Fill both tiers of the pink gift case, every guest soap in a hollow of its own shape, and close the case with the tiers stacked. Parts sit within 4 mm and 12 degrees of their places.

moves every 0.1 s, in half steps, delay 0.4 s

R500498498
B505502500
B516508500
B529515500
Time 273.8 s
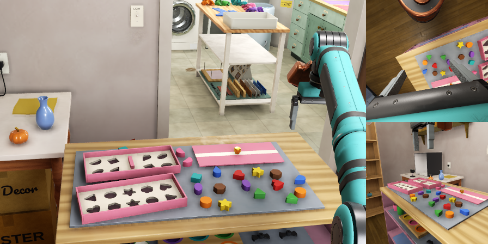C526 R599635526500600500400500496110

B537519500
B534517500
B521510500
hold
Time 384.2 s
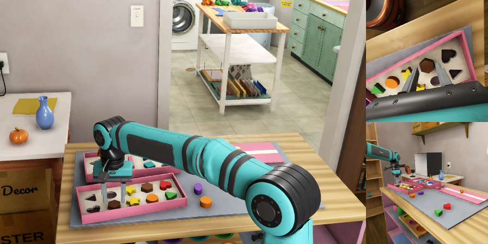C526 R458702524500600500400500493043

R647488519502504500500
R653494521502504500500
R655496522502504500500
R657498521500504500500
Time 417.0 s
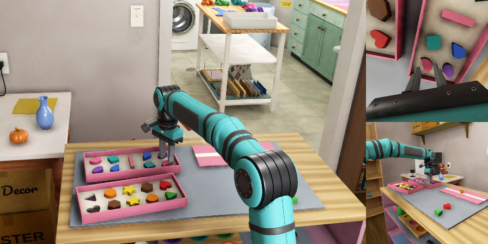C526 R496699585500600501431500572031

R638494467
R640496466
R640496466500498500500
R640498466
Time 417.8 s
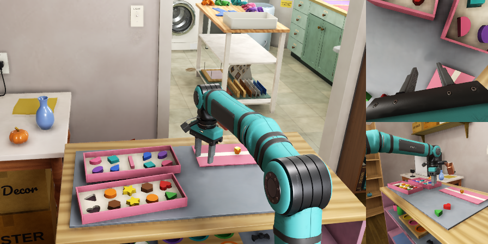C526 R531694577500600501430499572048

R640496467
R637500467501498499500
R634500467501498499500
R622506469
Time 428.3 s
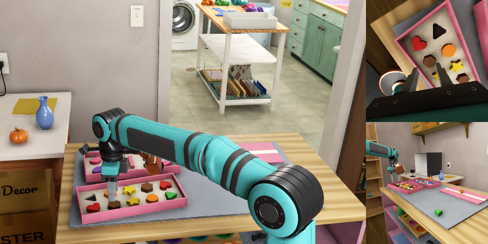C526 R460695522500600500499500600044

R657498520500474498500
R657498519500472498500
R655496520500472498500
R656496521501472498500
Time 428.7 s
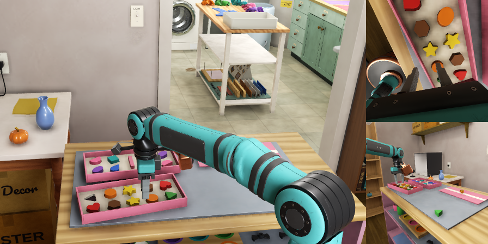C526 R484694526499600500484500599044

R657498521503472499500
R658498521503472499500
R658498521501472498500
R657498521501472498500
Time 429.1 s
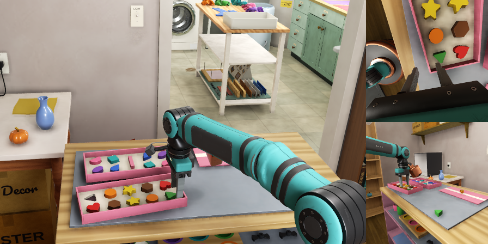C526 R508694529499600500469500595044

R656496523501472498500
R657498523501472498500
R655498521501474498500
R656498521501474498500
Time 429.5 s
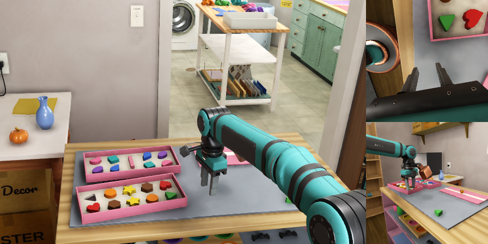C526 R532694533499600500455500589044

R657498521501472498500
R654498519501472498500
R650502520500472497500
R637506518500472497500
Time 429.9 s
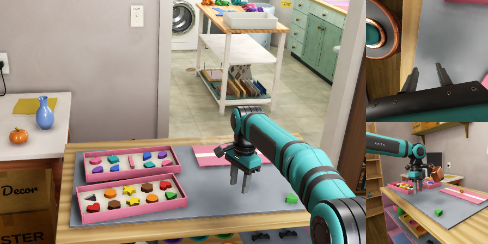C526 R557694536499600500442500581044

R618514517500472497500
R593522513501474499500
R566532508501478499500
R542532504502484499500
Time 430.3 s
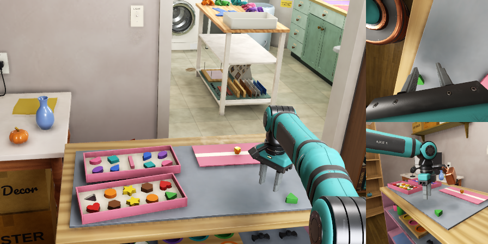C526 R581694540499600500430499572044

R521522501
hold
hold
hold
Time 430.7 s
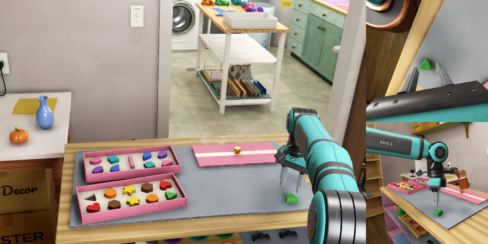C526 R596697542499600500421499562044

hold
hold
R497500500
hold
R496500498
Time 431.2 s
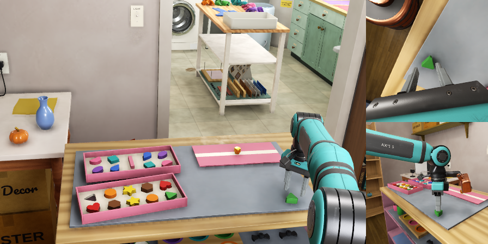C526 R600701542500600500418500558044

hold
hold
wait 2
R499512498500498500500
R500528497
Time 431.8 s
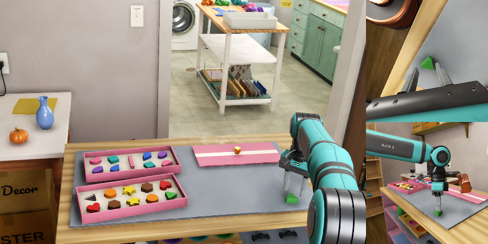C526 R599701542500600500418500558044

R500538497
R501536497
R499524498
R499512498
hold
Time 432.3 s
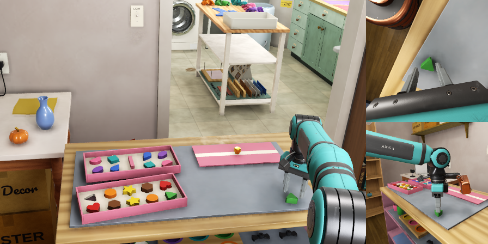C526 R599703542500600500418500557044

R499498498500500500483
hold
hold
hold
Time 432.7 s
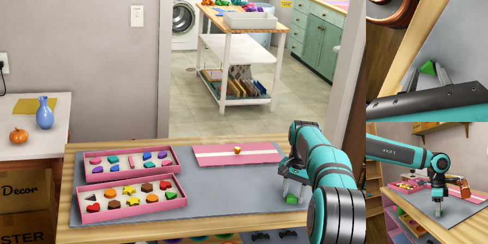C526 R599708542500600500418500557044

R501494497500500500491
R502474499
R499448498
R484428499
R463424496502502499500
R435434494
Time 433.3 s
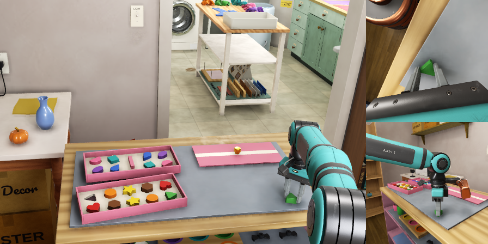C526 R599708542500600500418500557033

R407450492500504500500
R381464490
R365478489
R357488489500502500500
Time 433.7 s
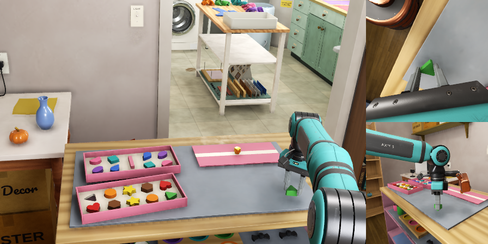C526 R598699542500600500418500557033

R353494490
R351498491501504502500
R350500490
R351500489500504503500
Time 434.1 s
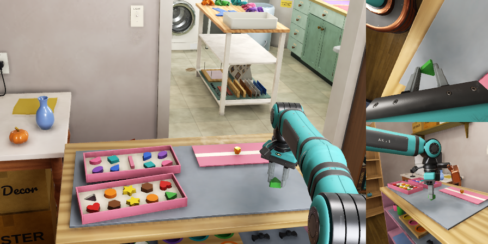C526 R581692541501600500419500558033

R353498489
R353498490
R352498489500502503500
R350500490
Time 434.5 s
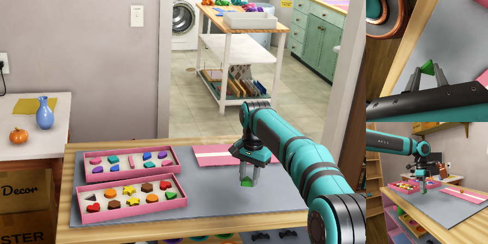C526 R558692540501600501420500560033

R350500490500504503500
R352498490
R351498490500504500500
R352498489
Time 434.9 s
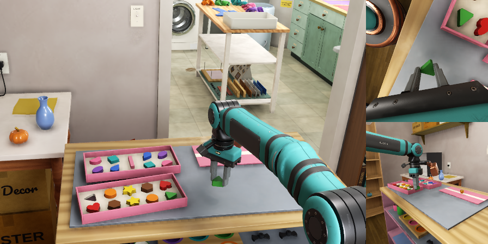C526 R535692539501600500420500560033

R350498491
R352500490500502503500
R353500491500504503500
R354498490
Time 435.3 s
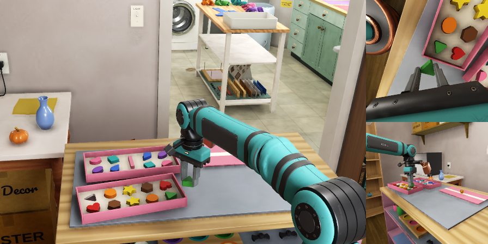C526 R512692538500600500421500562033

R353498490
R352498489
R355498490500502500500
R357502490500504500500
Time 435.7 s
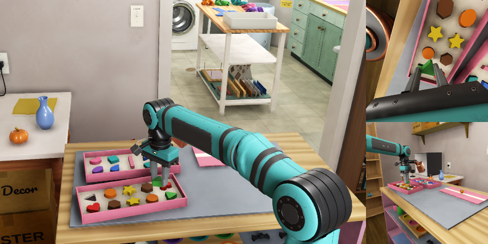C526 R489692536501600500422500563033

R366504491
R383512491500504503500
R403520493
R428534493
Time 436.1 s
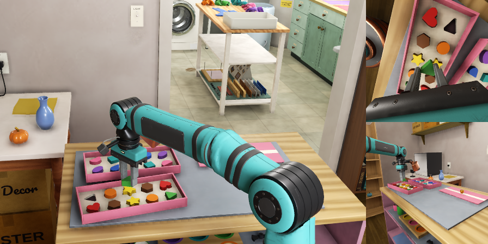C526 R468692535501600500423500564033

R451544495
R473546497
R490540498
R499526498500502500500
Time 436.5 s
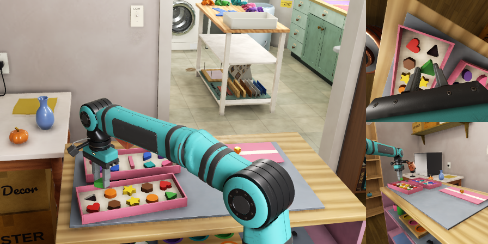C526 R445694534501600500424500565033

hold
hold
hold
hold
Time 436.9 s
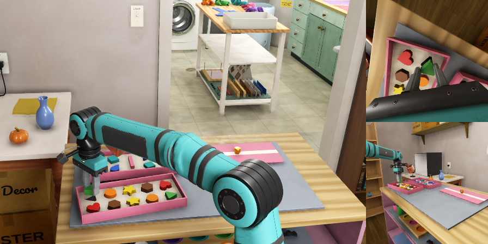C526 R439701534500600500425500566033

hold
hold
R503496497
hold
R506496498
R504496499
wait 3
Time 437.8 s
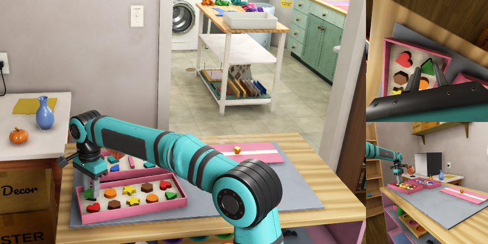C526 R439703533500600500425500566033

R501502499
R501508499500498500500
R501514499
R502514499
R503512497
R503508497
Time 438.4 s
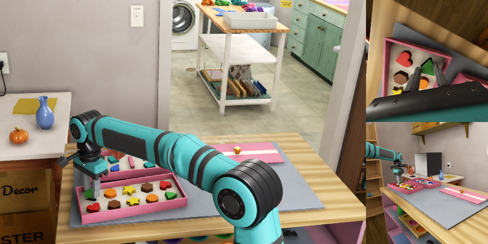C526 R439703534500600500425500566033

hold
hold
hold
hold
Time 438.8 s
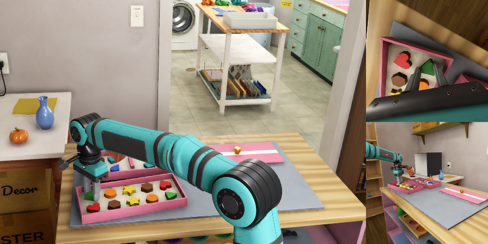C526 R439705534500600500425500566033

R502498499501500502510
R502498499501500502507
hold
R502496499500500500500
R502482499
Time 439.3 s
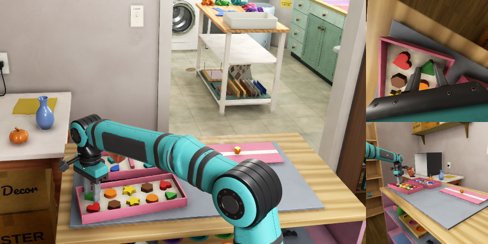C526 R439706534500600500425500566033

R502458499
R505440503500494500500
R510438515500482500500
R520448536500470500500
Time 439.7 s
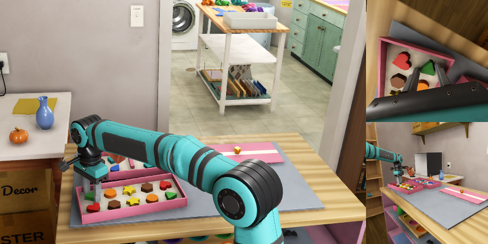C526 R439706534500600500425500566040

R530462558500462500500
R542474579500456500490
R549482595500454500500
R557488606500452500500
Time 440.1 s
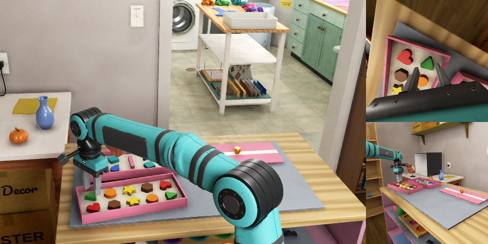C526 R440699534500600500423500563040

R557492610500452500500
R558496612500452500500
R558496611503452501500
R557498611502452499500
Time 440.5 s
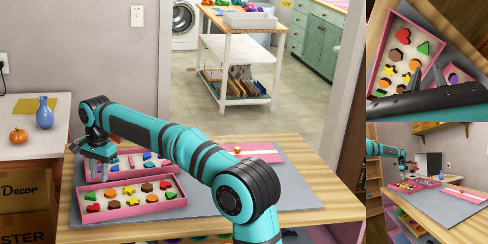C526 R445695545500600500411500545030

R557498607502452500500
R551502596500454500500
R544506583500454500500
R534512564500456500500
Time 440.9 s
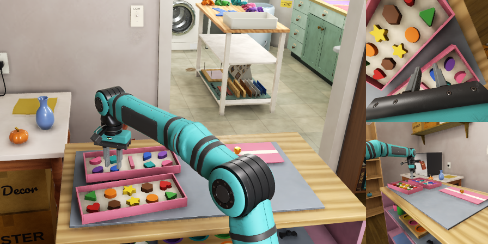C526 R452694561500600499403500523030

R525518546502462500500
R517518528502472500500
R510512514502484500500
hold
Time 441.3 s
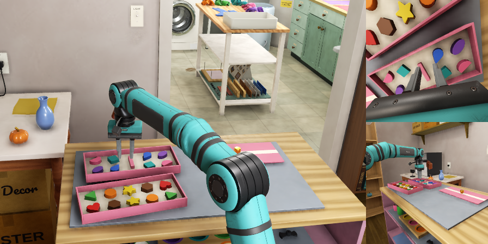C526 R461695579500600500400500494030

hold
hold
hold
R502514499500498500500
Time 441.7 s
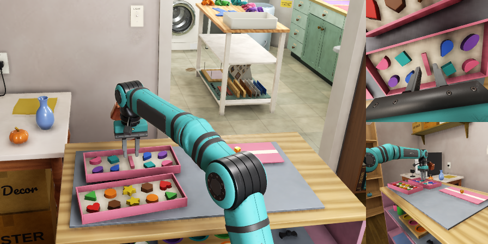C526 R464698585500600500403500476030

R502530499
R502540499
R502538499
R502524499
hold
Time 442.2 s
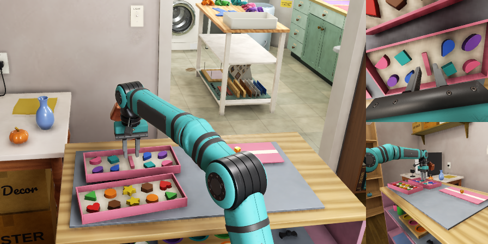C526 R465699585500600500403500475030

hold
R501498498500500500477
hold
hold
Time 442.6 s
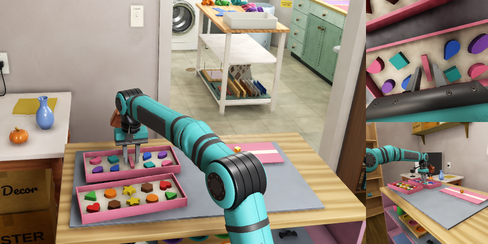C526 R465705586500600500403500475030

hold
R502496499
R502490499
R502482499
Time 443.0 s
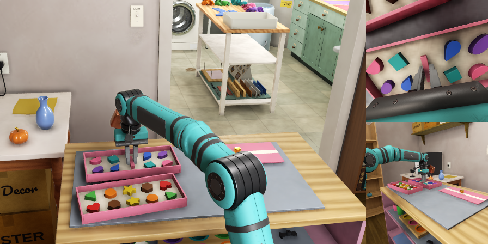C526 R465705585500600500403500475014

R502470499
R503458495
R503444482
R505430466499498502500
R507432442
R509444418500496500500
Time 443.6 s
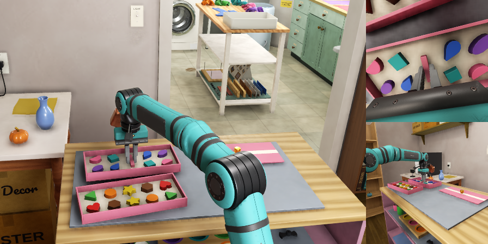C526 R465704586500600500403500475014

R512462395500496500500
R514474379
R515484371500496500500
R515490369500496500500
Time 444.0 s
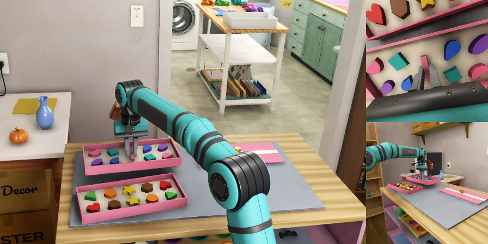C526 R465696582500600500403500474014

R515494371500496500500
R513496379500496500500
R514498393500496500500
R511500409500496500500
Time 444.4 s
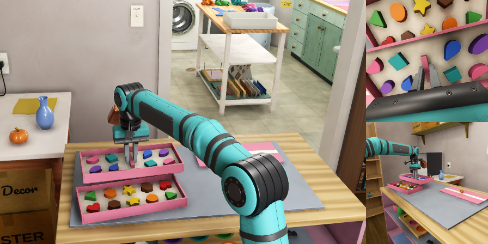C526 R467691565500600500404500472014

R508504433
R507506454500496500500
R504510474
R503514486
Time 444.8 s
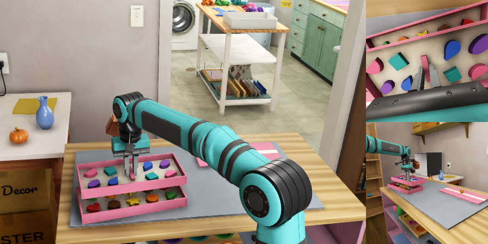C526 R469692544500600500405500470014

R502510494
hold
hold
hold
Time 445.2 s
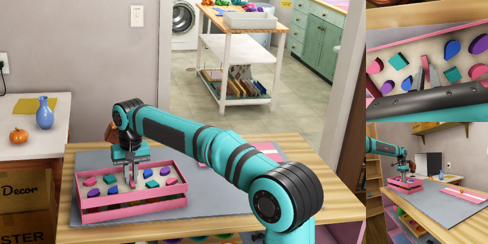C526 R469693537500600500405501468014

R503500499
R503506499
R503510499
R501510498
R501506498
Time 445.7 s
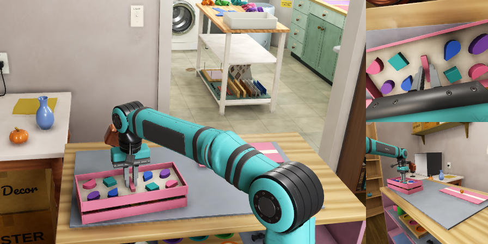C526 R469695536500600500405501468014

R501504498
R503502499
R503500497
hold
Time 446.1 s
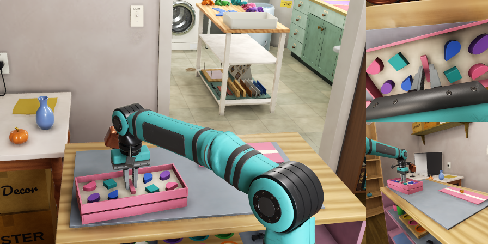C526 R469697536500600500405501468014

hold
hold
hold
R503498499500500500512
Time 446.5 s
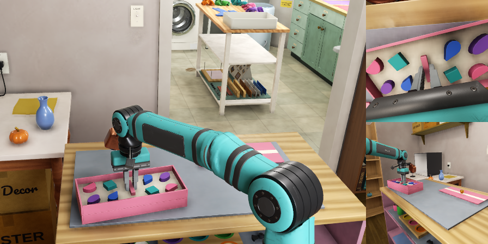C526 R469699536500600500405500468014

hold
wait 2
R501484498
R501458498
R508442503
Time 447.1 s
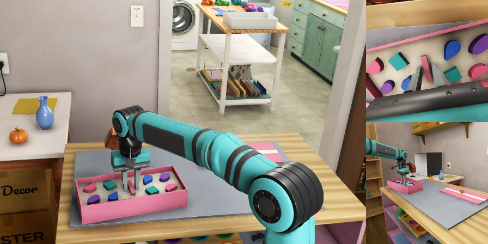C526 R469699536500600500405500468026

R519446513500502500500
R539462528500504500500
R560476548
R580484564500504500515
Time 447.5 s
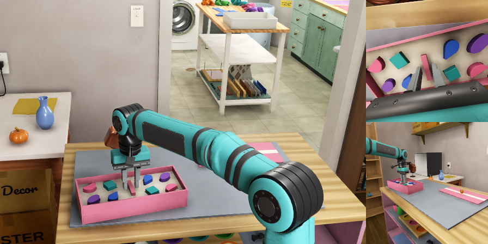C526 R469697536500600500405500468026

R597490578500504500500
R605494584500506500500
R611496587
R611496588502504501500
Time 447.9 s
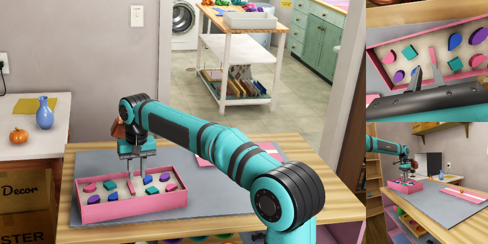C526 R475690541500600500405500469026

R611496589502504501500
R612496589502504501500
R612498590500506500500
R612498589
